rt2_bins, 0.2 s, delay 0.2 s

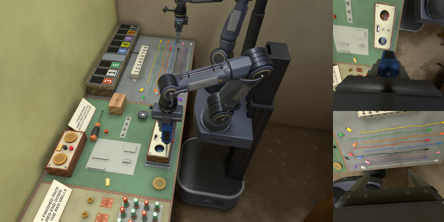R 322 -306 1093, 0 0 -100, 0 -100 0, 110. L 274 403 1081, 0 1 -100, -100 -5 0, 42. Base. Camera 177 1069 1890, 10 -68 -72, -99 -17 2

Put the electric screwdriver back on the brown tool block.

0 128 128 128 128 128 128 0 134 122 129 128 128 128 181 128 128 128
